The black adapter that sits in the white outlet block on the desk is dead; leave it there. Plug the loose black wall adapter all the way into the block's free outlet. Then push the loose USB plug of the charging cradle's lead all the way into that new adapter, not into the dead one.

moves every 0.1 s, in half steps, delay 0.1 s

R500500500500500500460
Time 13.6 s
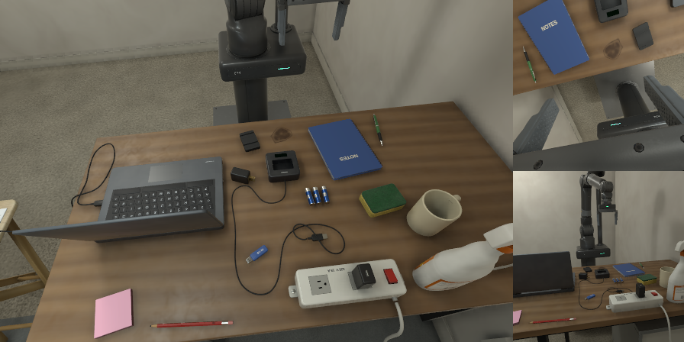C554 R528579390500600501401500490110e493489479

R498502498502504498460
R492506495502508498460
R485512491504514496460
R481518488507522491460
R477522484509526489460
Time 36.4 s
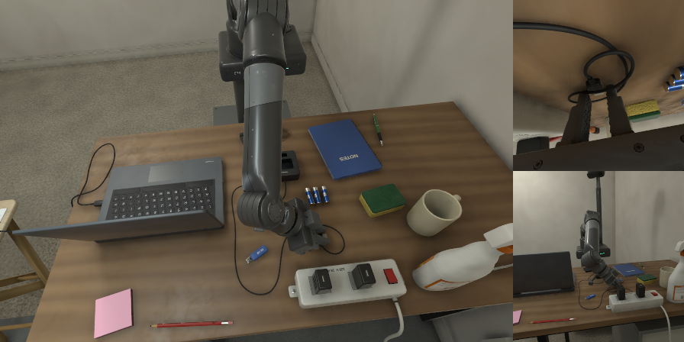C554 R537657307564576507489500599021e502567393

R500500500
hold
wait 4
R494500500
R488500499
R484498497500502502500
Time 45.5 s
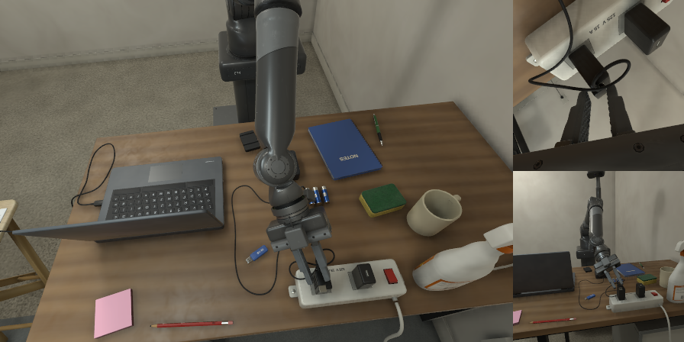C554 R526634276537560429589456509023e507544402

hold
R498500500500500500500
R502500500500500500478
hold
R500500500
hold
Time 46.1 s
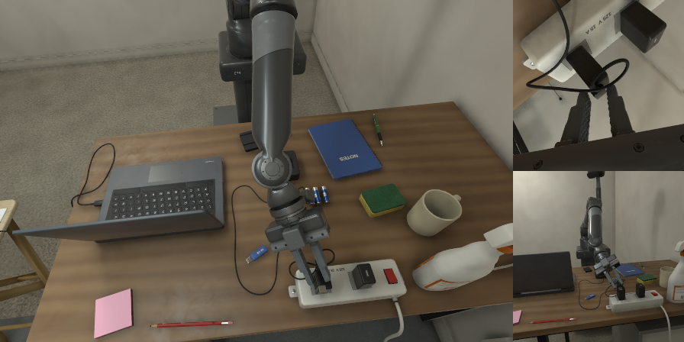C554 R526635276538560429589455509023e507545402

hold
hold
hold
hold
R500492502504498502500
R502484502508494503500
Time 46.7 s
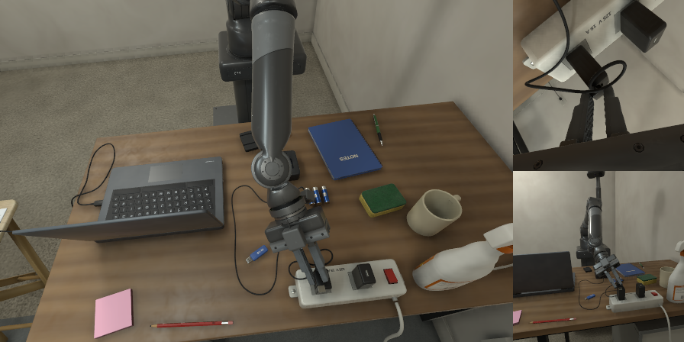C554 R526635276538560429589455509015e507544402

R504476504516488505500
R502472506525482508500
R502470506527478514500
R505472508523474516500
R504478506519472516500
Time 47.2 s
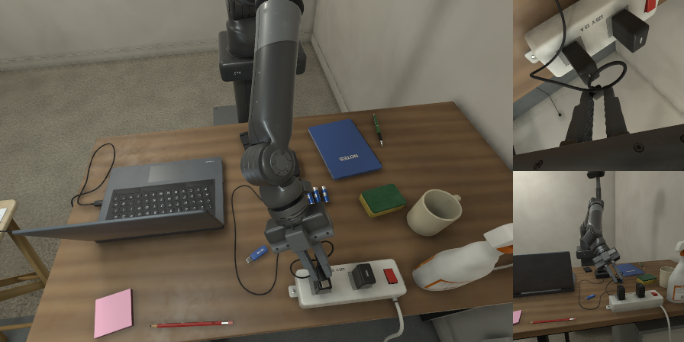C554 R527628277541575448590460514015e511549401

R504480504513470515500
R504486504501468514500
R502490500487466515500
R502494500478454520500
R502496500470442527500
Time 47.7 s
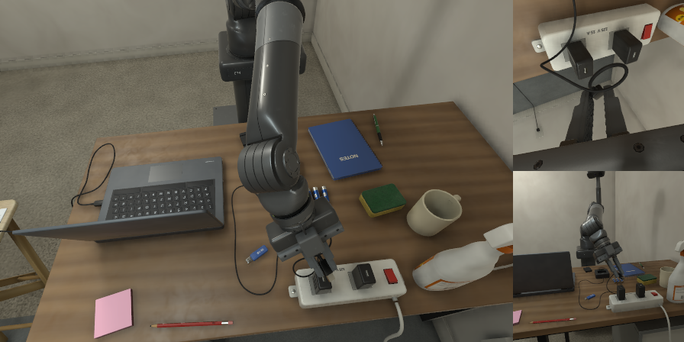C554 R528624278542582462587474541015e509554398

R500498500461428533500
R500500500455416540500
R500500500453412542500
R500500500453410542500
R500500500453410542500e492500499
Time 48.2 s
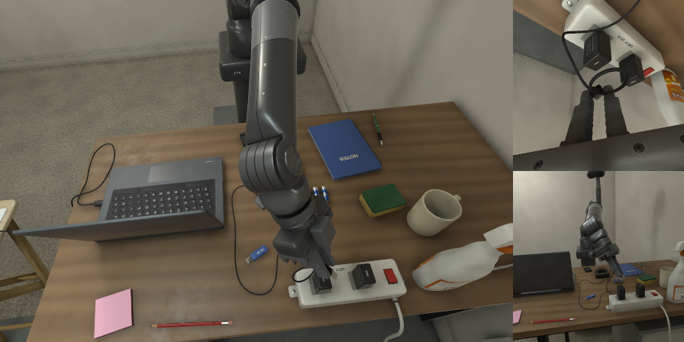C554 R528624278542582462536524590015e505552398

R500502500453410542500
R500502500453410542500
R498500500455412542500
R500500500455412542500
R500500500453410542500
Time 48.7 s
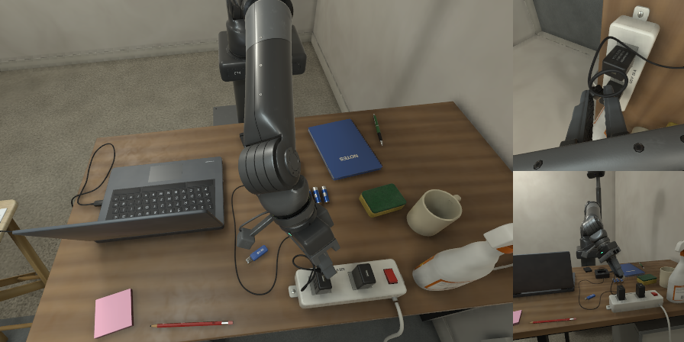C554 R529624278542582462447556564015e502552398

R500500500453410540500
R500500500453410542500
R498500500453410542500
R500500500453410542500
R500500500453412542500
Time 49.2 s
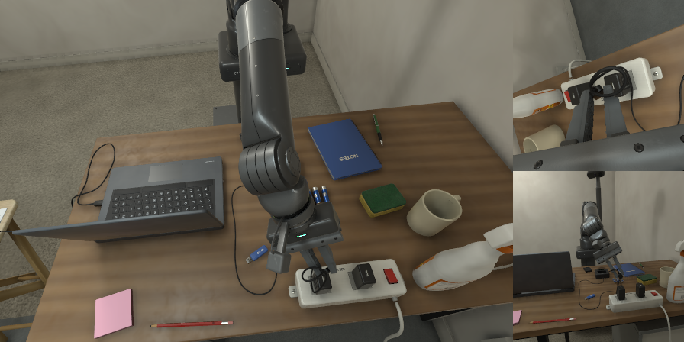C554 R528624278542582462410535475015e497551398

R500500500455412542500e490500499
R500500500459420537500e492500499
R500502500464432531500
R500504500474448524500
R500508500481462518500
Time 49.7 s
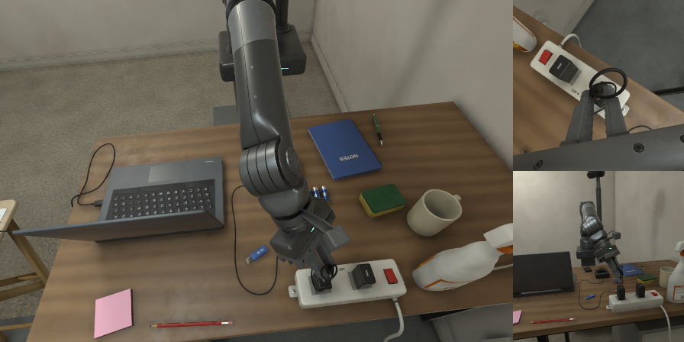C554 R528625278542582462448488415015e494552397

R500510500487474511500
R500508500491484507500
R500506500494492504500
hold
hold
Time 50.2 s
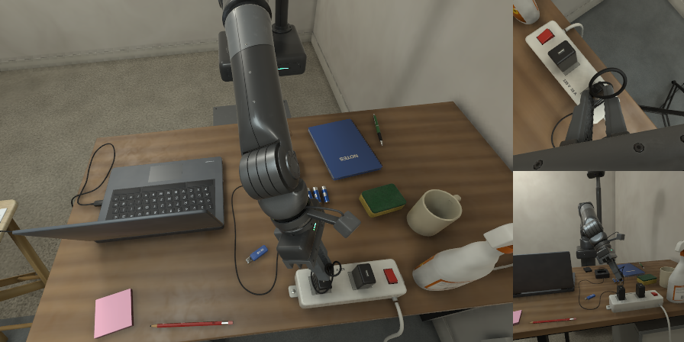C554 R528627278542582462466476409015e493552397

hold
R500502502
R498506504
R498508504
R498508502
R500508502
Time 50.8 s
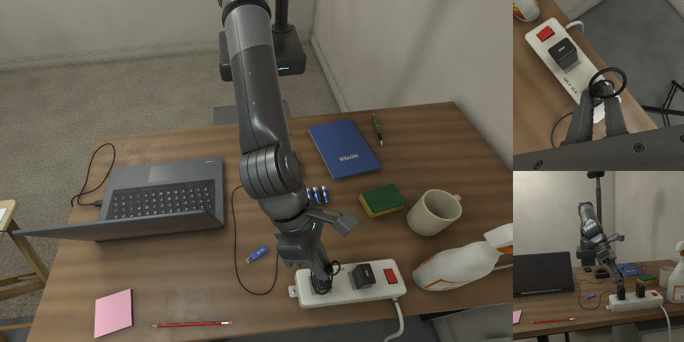C554 R528628278542582462465476409015e492552397

R500508502
R502508500
R504506498
R506504498
R504502498
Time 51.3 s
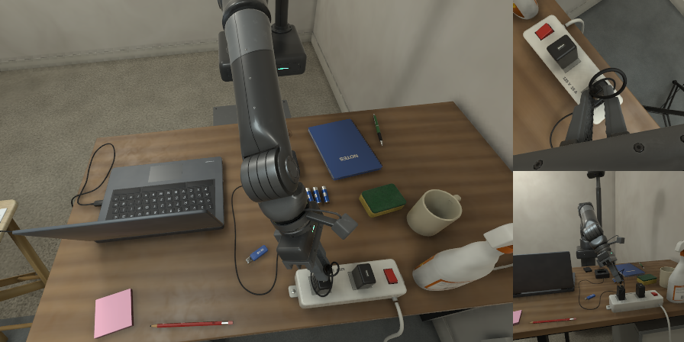C554 R529630278542582462465476409015e493553396

R504502498
R504502498
R504502498
R502502498
R504502498
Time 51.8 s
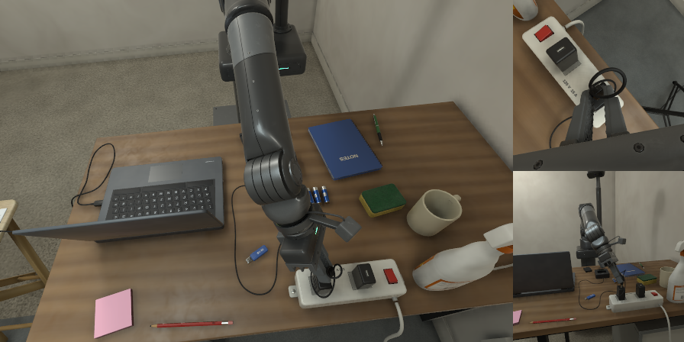C554 R530631278542582462465476409015e493554396

R504504498
R500500500
hold
hold
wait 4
R500502502500498500500
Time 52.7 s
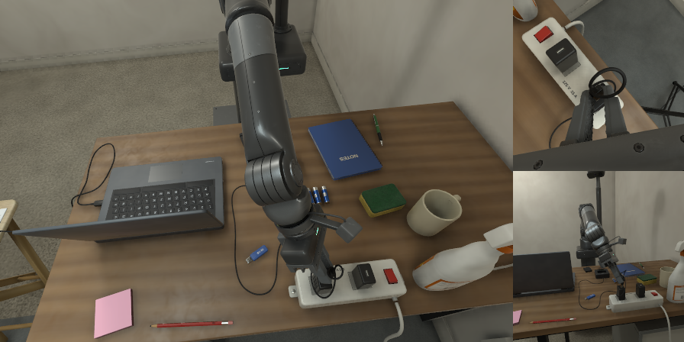C554 R530631277542582462465476409015e493555396

R500502504
R500504504
R502504504502500500500
R500504504504500498500
R500506504505500494500
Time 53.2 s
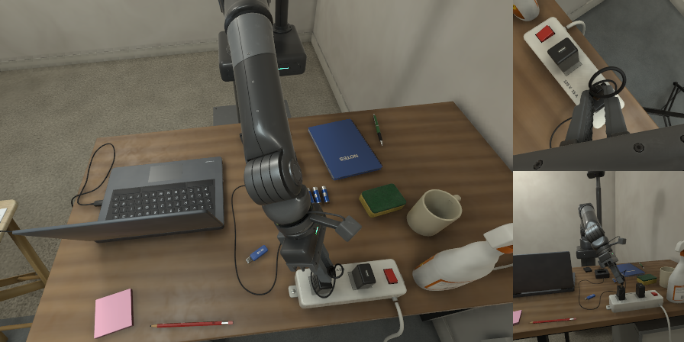C554 R530631278543582463466477409015e493554396

R498506500509500485500
R496506498516500479500
R496508498520500474500
R496508498518500474500
R496508498512500481500
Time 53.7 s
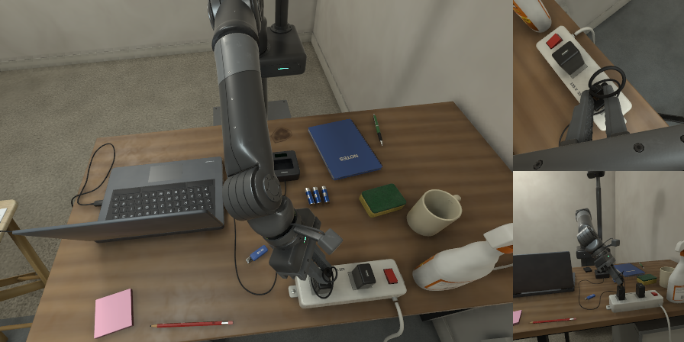C554 R529632278559576473463495407015e487566392

R496506498507500489500
R498506500504500496500
hold
hold
R500510500
R500516500
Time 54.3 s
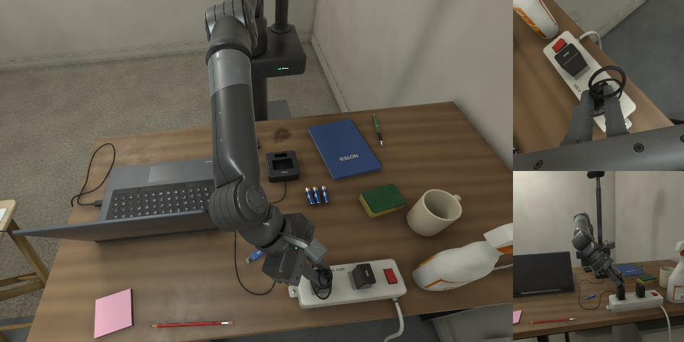C554 R529632277563574475463500407015e486570391

R500520500
R498524502
R498528502502500504500
R500530502
R498532502
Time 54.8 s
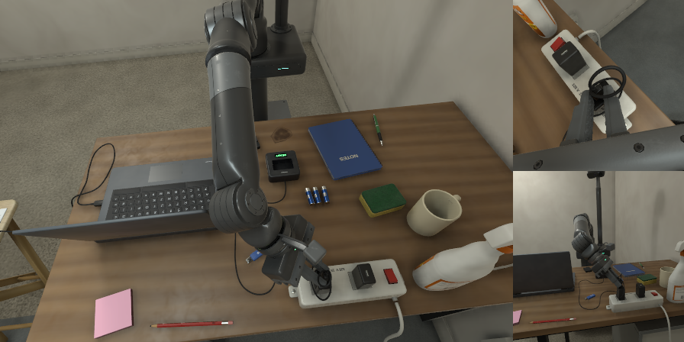C554 R529634277563573475463500407015e485571391

R498538502
R498544502
R498550502
hold
R498548502
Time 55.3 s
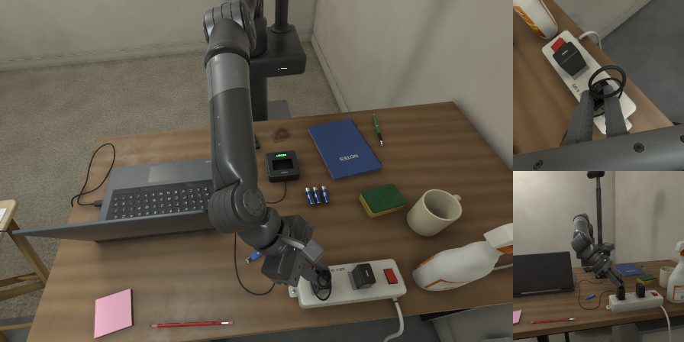C554 R529634277564572474463499407015e485572391

R500538500
R500524500
R500510500
R498498500502500504500
R498496500
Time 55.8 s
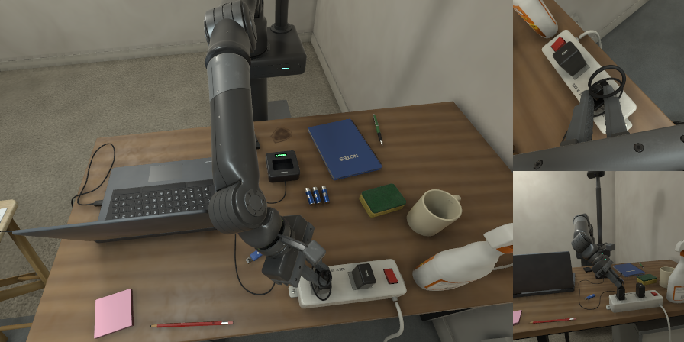C554 R529634277563574475463500407015e485572391

hold
hold
R498496500500500502510
R498496500500500500503
R496490502500500500511
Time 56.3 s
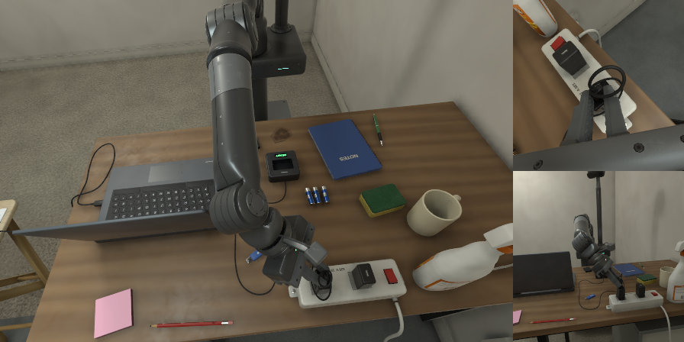C554 R529634277562574476463500407015e486572391

R490480505
R485468509500500500519
R479458516
R480444524
R481436532
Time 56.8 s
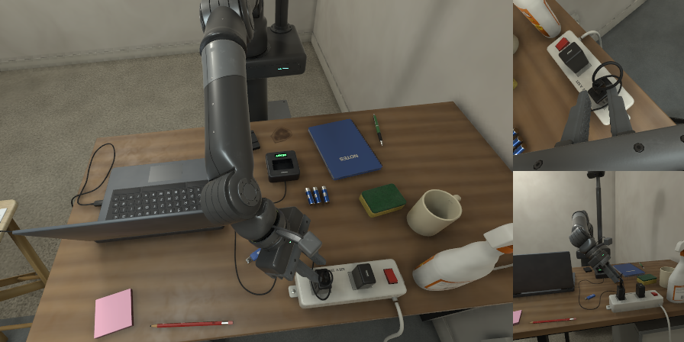C554 R525626280563574475463500407031e482560394

R481438534
R485446531
R488458525
R493470519
R497484512
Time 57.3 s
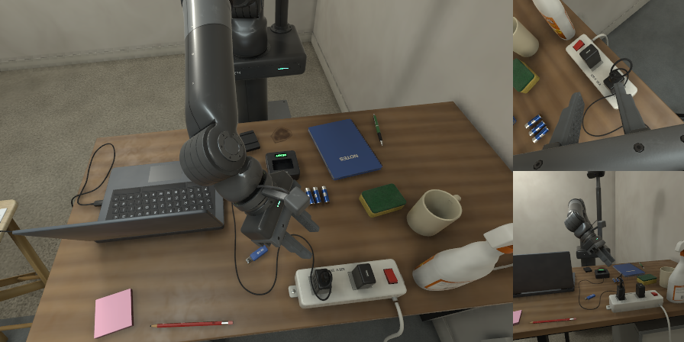C554 R521612288563574475463500407040e478545400

R498492504
hold
hold
hold
hold
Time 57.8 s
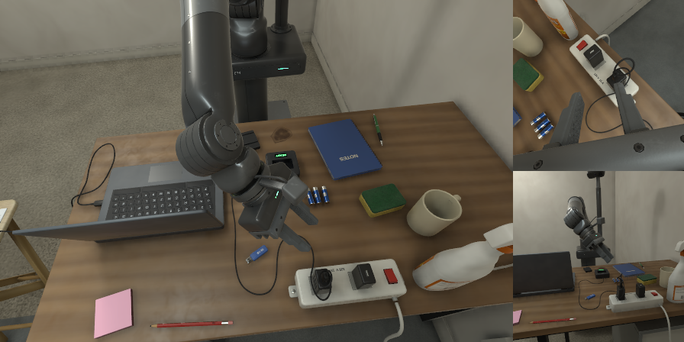C554 R521610289563574475463500407040e478544401

hold
hold
hold
hold
hold
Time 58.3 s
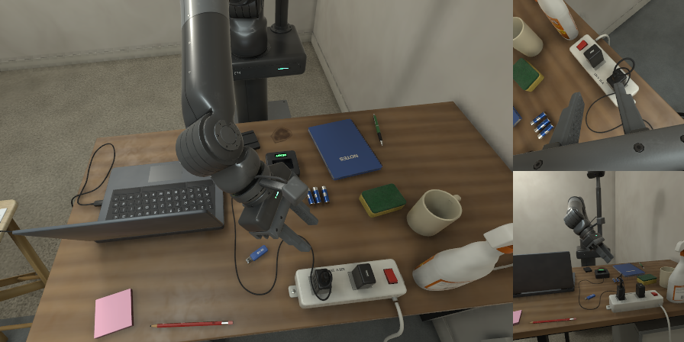C554 R521610289563574475463500407040e478544401

done
